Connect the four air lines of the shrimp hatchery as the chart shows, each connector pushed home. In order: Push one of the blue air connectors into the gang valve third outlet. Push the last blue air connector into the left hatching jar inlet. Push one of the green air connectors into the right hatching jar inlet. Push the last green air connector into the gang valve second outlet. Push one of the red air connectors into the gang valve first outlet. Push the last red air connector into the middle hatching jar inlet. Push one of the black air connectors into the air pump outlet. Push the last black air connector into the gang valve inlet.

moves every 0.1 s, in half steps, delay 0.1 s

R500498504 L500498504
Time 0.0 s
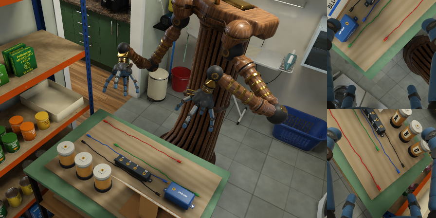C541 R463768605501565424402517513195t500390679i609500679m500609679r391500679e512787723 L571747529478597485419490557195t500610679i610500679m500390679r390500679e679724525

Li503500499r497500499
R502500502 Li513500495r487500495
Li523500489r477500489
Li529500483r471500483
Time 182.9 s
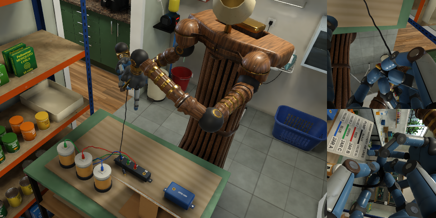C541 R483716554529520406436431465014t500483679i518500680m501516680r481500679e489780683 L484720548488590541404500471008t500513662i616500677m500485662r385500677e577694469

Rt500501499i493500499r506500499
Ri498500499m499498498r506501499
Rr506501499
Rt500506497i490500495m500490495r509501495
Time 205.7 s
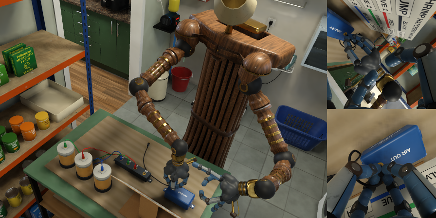C541 R552815466505600494470495405007t500486678i513501679m500512679r486499679e494723557 L575768432418550528465495406028t500524663i646500658m500476663r354500657e695771487

R500504504t500520487i470500479m499470479r529501480
Rt500522486i467500476m500467476r532501477
R500502504t500524483i464500472m500463472r535501473
Rt500526482i462500470m500462470r537501471
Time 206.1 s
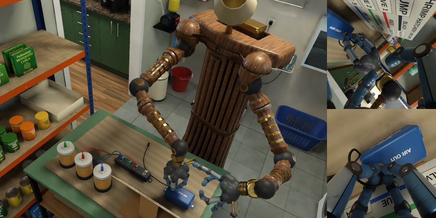C541 R552816466505600493470495405007t500486678i512501679m500512679r486499679e494723557 L575768432418550528465495406028t500524663i646500658m500476663r354500657e695771487

Rr537501472
R500506504t500525483i462499471
R500510504
R500514504
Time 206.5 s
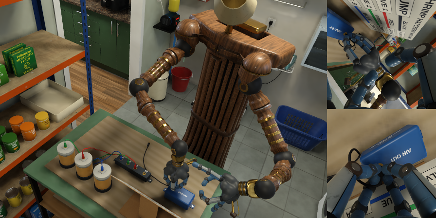C541 R552816466505600493470495405007t500486678i512501679m500512679r486499679e494724557 L575768432418550528465495406028t500524663i646500658m500476663r354500657e695771487

R500518504
R500524504
R500528504
R500522504
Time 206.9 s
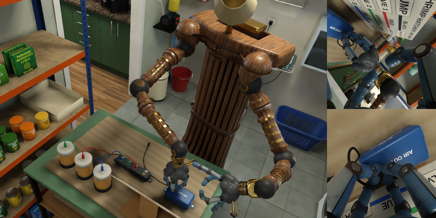C541 R552818466505600493470495405007t500486678i512501679m500512679r486499679e494725557 L575768432418550528465495406028t500524663i646500658m500476663r354500657e695771487

hold
R500512504
R500504504
R500498504
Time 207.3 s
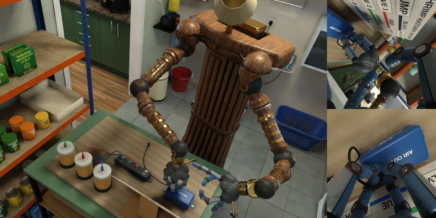C541 R552818466505600493470495405007t500486678i512501679m500512679r486499679e494725557 L575768432418550528465495406028t500524663i646500658m500476663r354500657e695771487

R500494504e502492496
hold
R500494504t500523484i466499474m500465474r534501475
Rt500522486i467499476m500467476r532501477
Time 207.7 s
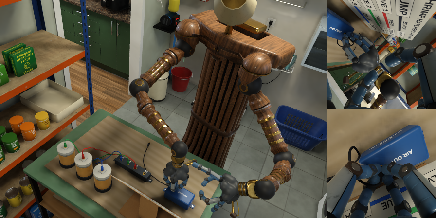C541 R552818466505600494470495405007t500486678i512500679m500512679r486499679e494724557 L575768432418550528465495406028t500524663i646500658m500476663r354500657e696771487

Rt500523485i465500474m500465474r534501475
Rt500519488i472500480m500472480r528501481
R500496504t500507496i490500494m500490494r510500494
R500498504t500499500i501500500m500501500r499500500
Rt500499500i501500500m500501500r499500500
Rt500498500i501500500m500501500r499500500
Rt500498499i501500499m500501499r498500499
Rt500495499i506500499m500506499r495500499
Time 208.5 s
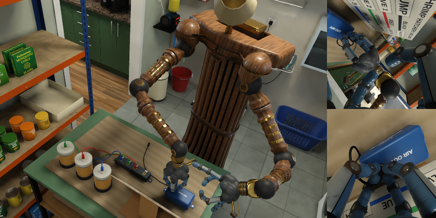C541 R552818466505600493470495405013t500483679i515501680m501515680r483499679e494724557 L575768432418550528465495406028t500524663i646500658m500476663r354500657e695771487

Rt500489500i514499499m499514499r489501500
R500496504t500491501
R500478504i507500501m500508501
R502456502
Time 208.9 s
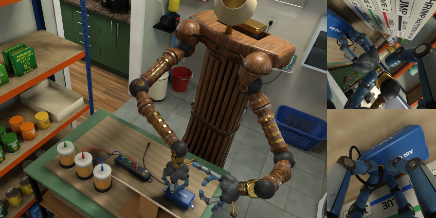C541 R552817466505600494470495405035t500473679i527500678m500527678r474500679e493723557 L575768432418550528465495406028t500524663i646500658m500476663r354500657e695771487

R502442502
R500436504e499468494
R498422504m500499500e494456497
R494412503500498498500t500498500i502500500m500502500r498500500e492454499
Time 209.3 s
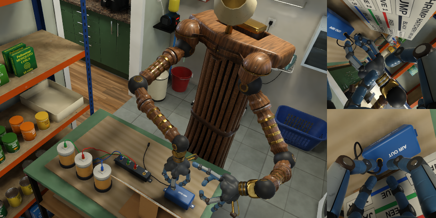C541 R552804466505600493470495405037t500472679i528500679m500528679r472500679e491715558 L575768432418550528465495406028t500524663i646500658m500476663r354500657e695771487

R481428508499492490500t500492500i508500500m500507500r492500500
R469452511498484482500t500491500i510500500m500509500r490500500
R461470512497480476500t500493500
R459476512493478473500m500504500
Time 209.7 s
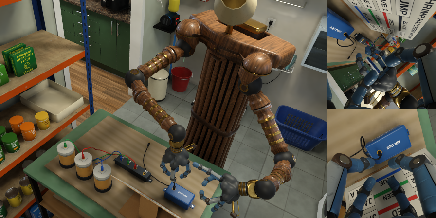C541 R547790467515599493478496402051t500464679i535500679m500535679r465500679e483713564 L575768432418550528465495406028t500524663i646500658m500476663r354500657e695771487

R458478514493478475500
R460476514493478475500
R463478512491480475500e476530534
R461478512489480475500e478528534
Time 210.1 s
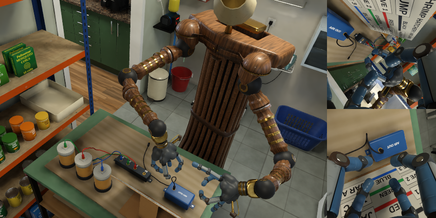C541 R538785469535593491494493400056t500462679i538500679m500537679r462500679e475720574 L575768432418550528465495406028t500524663i646500658m500476663r354500657e696771487

R460478514489480475500
R458478514489480475500 L497500508500498498500
R460480514487482474500 L487506531505494488500
R460480514487482474500 L474512558512488481500
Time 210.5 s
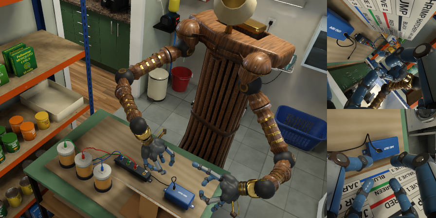C541 R530780471554584490507484402056t500462679i538500679m500538679r462500679e471728582 L574768433418551527466496406028t500524663i646500658m500476663r354500657e696771488

R460478514484482476500 L466516573516484478500e504496500
R460478514484484476500 L464518577517484476500e503492494
R460480514484484476500 L466518577517482474500e495492489
R461480512482484476500 L464520577517480474500e490494485
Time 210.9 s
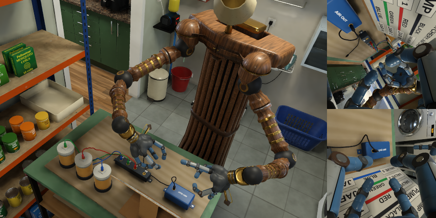C541 R521775474570571489516470406056t500462679i538500679m500538679r462500679e470734586 L567773448425562525479513403028t500524663i646500658m500476663r354500657e697771488

R463480512482486476500 L462520576517480476500e484492480
R463480512482486476500 L462520578515480475500
R463480512480486476500 L464518579513480475500
R462480514480488476500 L464518577512478477500
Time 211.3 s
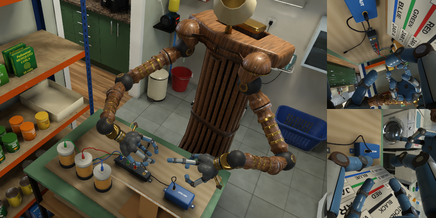C541 R513770476583554489519454413056t500462679i538500679m500538679r462500679e472739586 L558778465435573521499528404028t500524663i646500658m500476663r354500657e693769483

R462478514480490476500 L464520579512478477500
R465480512480490476500e514498477 L464520579512476477500
R469482511480492478500 L464520579512476477500
R473484509484494482500 L464520577510476477500
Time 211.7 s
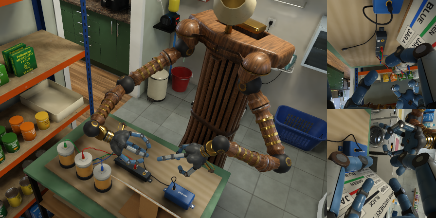C541 R505765478593536489515438423056t500462679i538500679m500538679r462500679e474740584 L550784481445581518523535409028t500524663i646500658m500476663r354500657e682769477

R485490508491496491500 L462520578508474477500
L462520578508474477500
L464520579506474479500
L464520579506472479500
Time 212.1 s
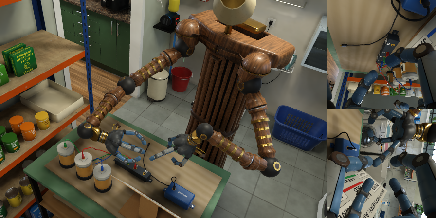C541 R502763478595529490513432428056t500462679i538500679m500538679r462500679e475740583 L542789498457589514547536419028t500524663i646500658m500476663r354500657e663770471

L464520579506472479500e395500487
L462520578504472478500
L462522576502472480500e388484490
L464522579502472480500e391464483
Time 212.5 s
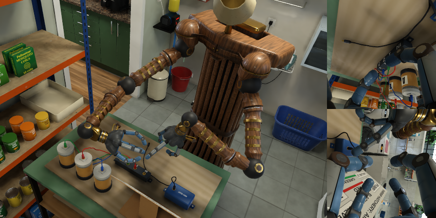C541 R502763478595530490513432427056t500462679i538500679m500538679r462500679e475740583 L534794515469595510569529434028t500524663i646500658m500476663r354500657e639769469

L464520579502470480500e387450480
L464520577502470482500e385444488
L464520577500470482500e383448500
L464520577500470482500e382448512
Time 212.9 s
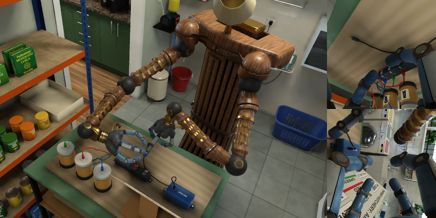C541 R502763478595530490513432427056t500462679i538500679m500538679r462500679e475740583 L525799531482598505586518452028t500524663i646500658m500476663r354500657e612758466

L464522577498470482500e387462526
L464524575498472484500e392464535
L469534567497476486500e413480539
L474544554497480490500e441508544
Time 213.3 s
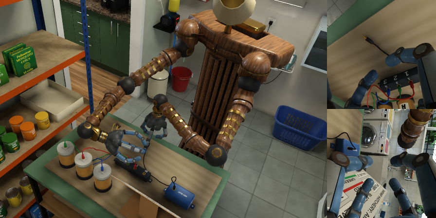C541 R502763479595530490513432427056t500462679i538500679m500538679r462500679e475740583 L517805547496600500596504473028t500524663i646500658m500476663r354500657e588750474

L487552533498488496500e475522532
L497548514
L502528502502500502500
L504508500
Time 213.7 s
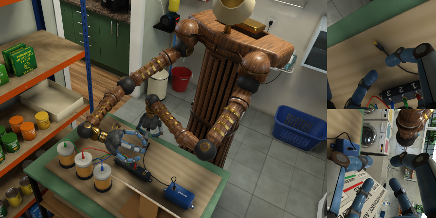C541 R502763479595530490513432428056t500462679i538500679m500538679r462500679e475740583 L514816554500600499598500481028t500524663i646500658m500476663r354500657e585754479

hold
hold
hold
hold
hold
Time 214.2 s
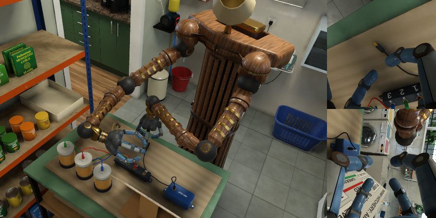C541 R502763479595530490513432427056t500462679i538500679m500538679r462500679e475740583 L514816554500600500598500481028t500524663i646500658m500476663r354500657e585754478

R506498501 L502500498
hold
hold
hold
L503520508
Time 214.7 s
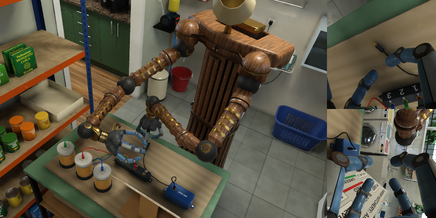C541 R502763478595530490513432427056t500462679i538500679m500538679r462500679e475740583 L514816553500600500598500481028t500524663i646500658m500476663r354500657e585754478

L505542515
L506554517
L506556517
L505550513e505518511
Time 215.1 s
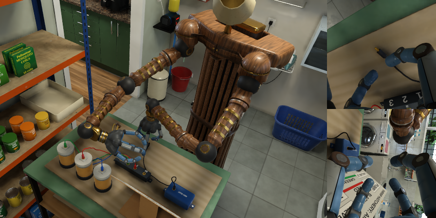C541 R502763478595530490513432427056t500462679i538500679m500538679r462500679e475740583 L515826556500600499598500481028t500524663i646500658m500476663r354500657e586760482

L503540506e503512506
L504534504e506512505
L504532502
L502524500
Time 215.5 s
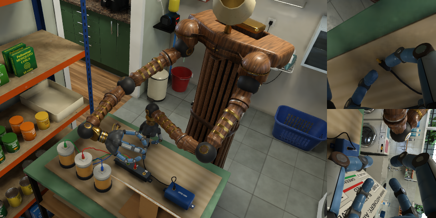C541 R502763478595530490513432427056t500462679i538500679m500538679r462500679e475740583 L515836557500600499598500481028t500524663i646500658m500476663r354500657e587763483

L502514500
hold
hold
Lt500498501m500502501
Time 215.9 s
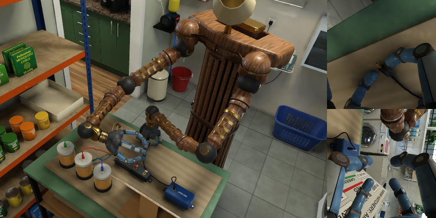C541 R502763478595530490513432427056t500462679i538500679m500538679r462500679e475740583 L515838557500600500598500481028t500524662i646500658m500476662r354500657e588764483

Lt500496501m500504501
Lm500505500
Lt500495500m500505500
Lt500495500m500505500
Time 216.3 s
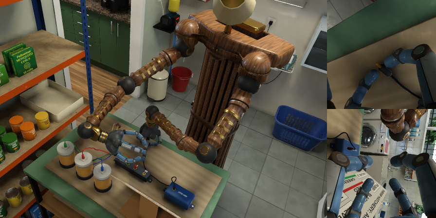C541 R502763478595530490513432427056t500462679i538500679m500538679r462500679e475740583 L515838557500600500598500481021t500520663i646500658m500479663r354500657e588764483

Lt500495500m500505500
Lt500495500m500505500
Lt500495500m500505500
Lt500500501m500501500
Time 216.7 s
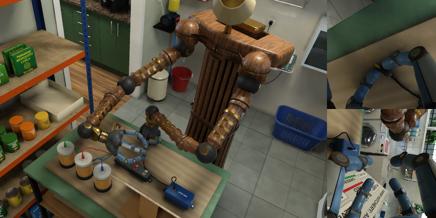C541 R502763478595530490513432427056t500462679i538500679m500538679r462500679e475740583 L515838557499600500598501481011t500514663i646500658m500483663r354500657e588764483

Lt500497498i498500502m500506497r501500501
Lt500494495i493500506m500510493r504500503
Lt500492494m500513491r507500505
Li492500506r508500506
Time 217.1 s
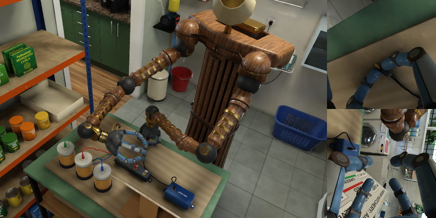C541 R502763478595530490513432427056t500462679i538500679m500538679r462500679e475740583 L515838557499600500598501481008t500513662i642500661m500485662r356500658e588764483

Li492500506r508500506
Li492500506r508500506
Li492500505r508500506
Li492500505
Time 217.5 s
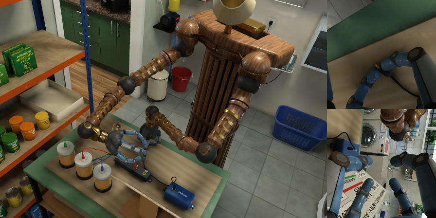C541 R502763478595530490513432427056t500462679i538500679m500538679r462500679e475740583 L515838557499600499598500481008t500513662i632500668m500485662r358500660e588764483

L502500502i492500505
L502492502i492500505r508500506
L504484502
L504474502r508500506
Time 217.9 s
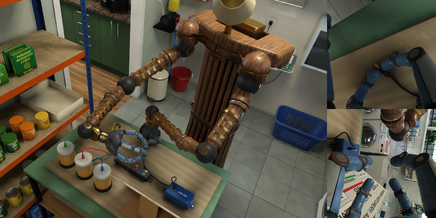C541 R502763478595530490513432427056t500462679i538500679m500538679r462500679e475740583 L515837557499600499598500481008t500513662i622500675m500485662r362500663e587763483

L502464500502502498500i499500500r507500505
L505452490502506500500r507500505
L508444479500510504500i499500500r507500504e509468469
L517448457499520506500i497500501r507500504
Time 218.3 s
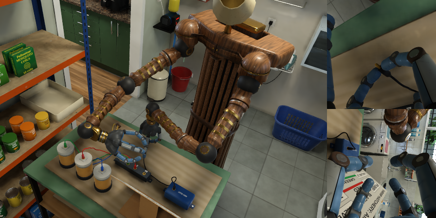C541 R502763479595529490513432427056t500462679i538500679m500538679r462500679e475740583 L515828556499600500597501478008t500513662i620500675m500485662r371500669e588759479

L522456442501530508500r506500504
L523460434501532512500i497500501r505500503
L525460432499534512500i498500501r506500503
L525460434497534510500r506500503e562454446
